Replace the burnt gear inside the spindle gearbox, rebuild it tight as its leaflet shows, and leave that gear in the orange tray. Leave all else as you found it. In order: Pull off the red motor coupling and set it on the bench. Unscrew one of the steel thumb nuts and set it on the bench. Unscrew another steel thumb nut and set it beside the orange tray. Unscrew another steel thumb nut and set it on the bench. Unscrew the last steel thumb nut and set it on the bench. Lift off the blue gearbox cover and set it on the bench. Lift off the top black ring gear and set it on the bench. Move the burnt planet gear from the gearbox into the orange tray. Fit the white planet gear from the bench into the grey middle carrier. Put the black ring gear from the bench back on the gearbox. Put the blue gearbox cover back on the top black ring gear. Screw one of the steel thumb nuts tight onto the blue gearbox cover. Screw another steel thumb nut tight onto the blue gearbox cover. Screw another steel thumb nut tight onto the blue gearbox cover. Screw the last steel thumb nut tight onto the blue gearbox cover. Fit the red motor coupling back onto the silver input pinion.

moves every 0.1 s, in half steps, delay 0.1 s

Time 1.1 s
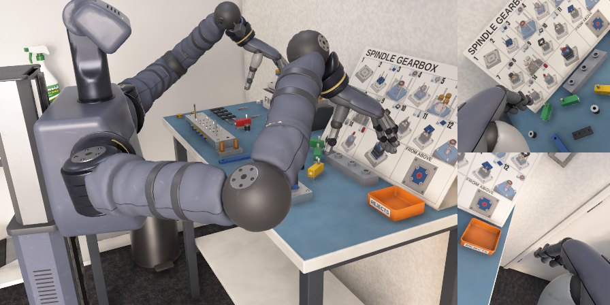C523 R558594463500600500599500511096t515488623i521606624m504606625r487607622l472604602e505582393 L524591580500600500401500488096t515512623i521394624m504394625r487393622l472396602e452584628

hold
R500496500 L500496500
R500488500e500488500 L500486500e500488500
R500476500e500474500 L500474500e500474500
R500464500e500464500 L499464498e500464500
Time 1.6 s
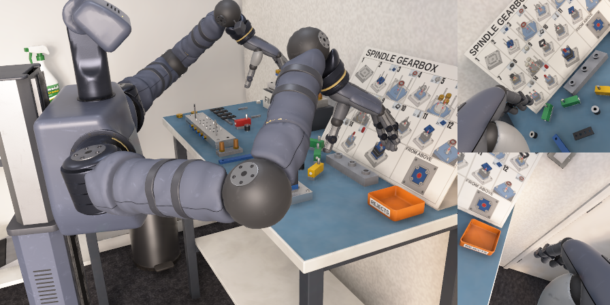C523 R558592463500600500599500511096t515488623i521606624m504606625r487607622l472604602e505580393 L524588580500600500401500488096t515512623i521394624m504394625r487393622l472396602e452583628

R497454499e501458502 L497456499e502460499
R498448501e501454502 L500448500e503456498
R500454500e501456502 L500454500e502456499
R500456500e500458500 L500458500e500458500
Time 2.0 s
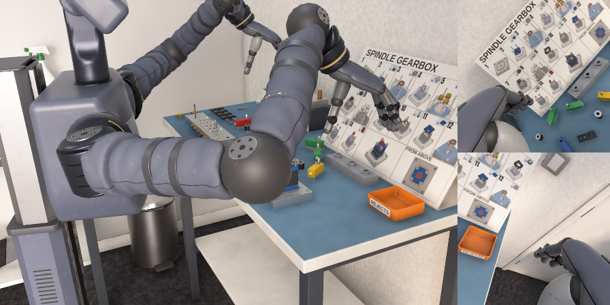C523 R558581463500600500599500511096t515488623i521606624m504606625r487607622l472604602e506571394 L524578580500600500401500488096t515512623i521394624m504394625r487393622l472396602e453574627

R500460500e500460500 L500462500e498460501
R500462500e500460500 L500462500e498460501
R500460500e499460498 L500460500e500460500
R499460498e500460500 L500460500e500460500
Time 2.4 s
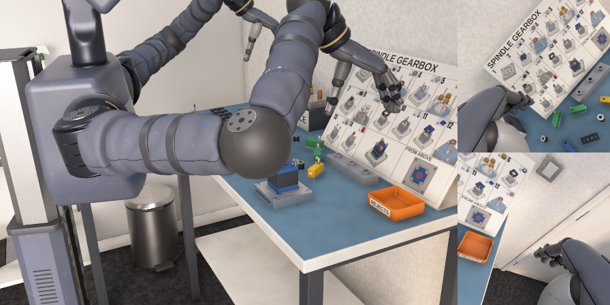C523 R558573463500600500599500511096t515488623i521606624m504606625r487607622l472604602e506562394 L524569580500600500401500488096t515512623i521394624m504394625r487393622l472396602e453564627

R499460498e500460500 L498460501e500460500
R500458500e500458500 L498458501e500460500
R500458500e500458500 L500458500e500458500
R500458500e500458500 L500458500e500458500
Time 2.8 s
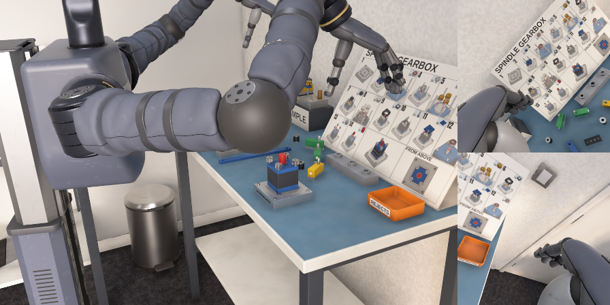C523 R558563463500600500599500511096t515488623i521606624m504606625r487607622l472604602e506553393 L524560580500600500401500488096t515512623i521394624m504394625r487393622l472396602e453555627

R500458500e500458500 L499458498e500458500
R500462500e500460500 L499462498e498460501
R500470500e499464498 L500470500e497462502
R500480500e498476497 L500480500e495472503
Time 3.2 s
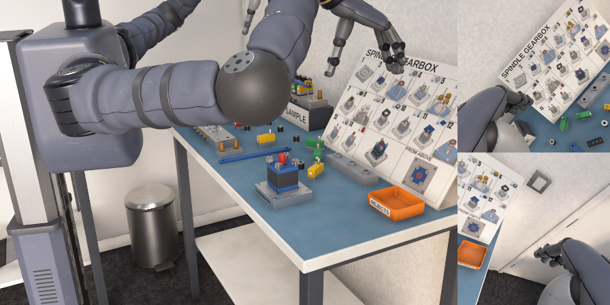C523 R558555463500600500599500511096t515488623i521606624m504606625r487607622l472604602e506544393 L524551579500600500401500489096t515512623i521394624m504394625r487393622l472396602e453546627

L500492500
hold
R500500500
hold
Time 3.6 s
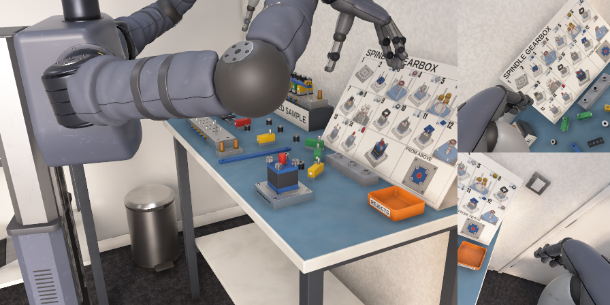C523 R558553463500600500599500511096t515488623i521606624m504606625r487607622l472604602e505541393 L524550580500600500401500488096t515512623i521394624m504394625r487393622l472396602e452543628

hold
L493498500500484500500
L486498499500464500500
L480500498500446500500
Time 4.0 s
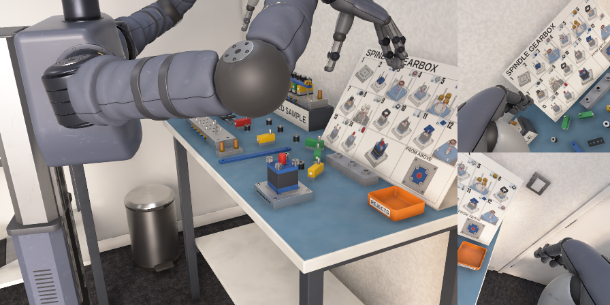C523 R558553463500600500599500511096t515488623i521606624m504606625r487607622l472604602e505541393 L523550580500600500402500480096t515512623i521394624m504394625r487393622l472396602e452542627

L477500497500432500500e521464485
L477498497501432502500e516448484
L477498497501436502500e509436481
L477500497500436500500e493414476
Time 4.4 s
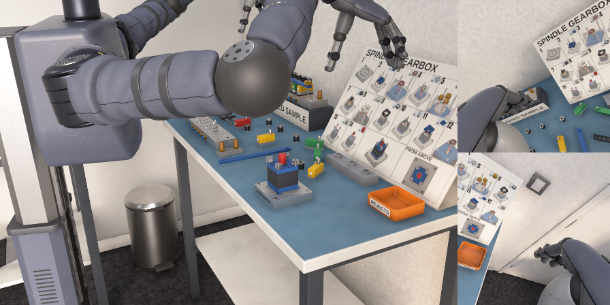C523 R558553463500600500599500511096t515488623i521606624m504606625r487607622l472604602e505541393 L518550579500600500423500436096t515512623i521394624m504394625r487393622l472396602e456535625

L476498498500434500500e482398469
L474498499501430502500e482394457
L472498500501424502500e488398447
L472498500500418500500e489408442
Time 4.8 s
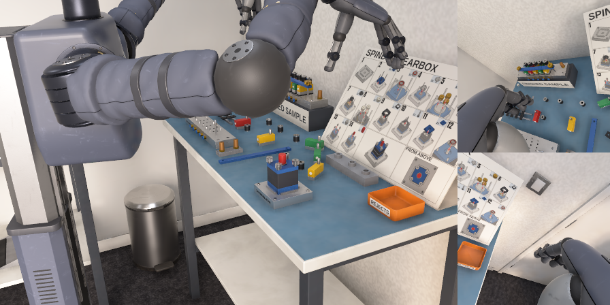C523 R558553463500600500599500511096t515488623i521606624m504606625r487607622l472604602e505540393 L512550579500600500465500406096t515512623i521394624m504394625r487393622l472396602e453515618

L474500499500422500500e493424441
L477500500501430502500e497442448
L481498499501444502500e501460462
L487498501500462500500e500476477
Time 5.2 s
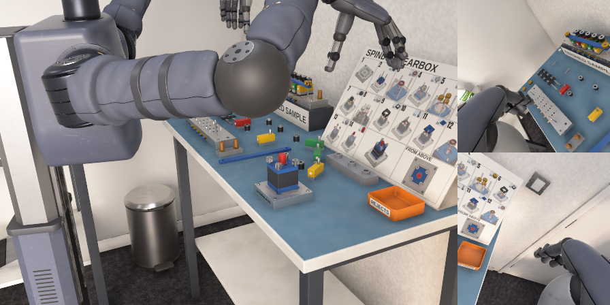C523 R558553463500600500599500511096t515488623i521606624m504606625r487607622l472604602e505541393 L507550579500600500521500402096t515512623i521394624m504394625r487393622l472396602e451498606

L494500501500482500500e500488488
hold
L500500500500500500500
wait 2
B500500496
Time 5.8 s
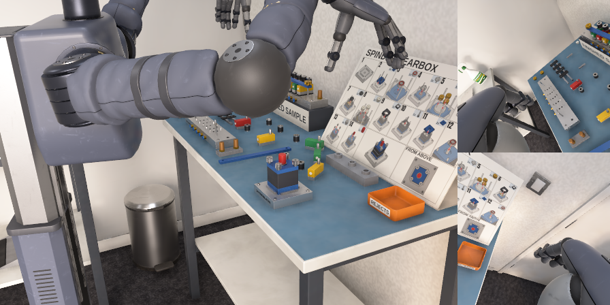C523 R558553463500600500599500511096t515488623i521606624m504606625r487607622l472604602e505540393 L506550579500600500533500406096t515512623i521394624m504394625r487393622l472396602e451494603

B500500489
B500500480
B500500472
R500500496 B500500465
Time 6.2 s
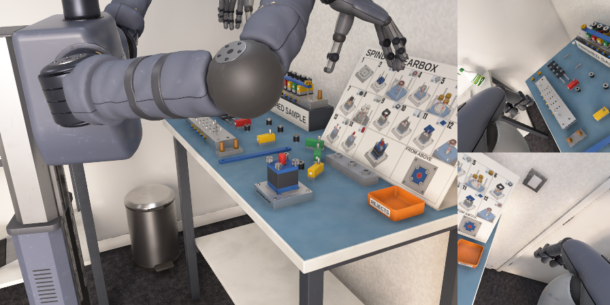C523 R557553459500600500600500508096t515488623i521606624m504606625r487607622l472604602e502540390 L508550576500600500530500405096t515512623i521394624m504394625r487393622l472396602e455495601

L500500496 B500500458
L501500497 B500500452
R499500498 B500500446
B500500440
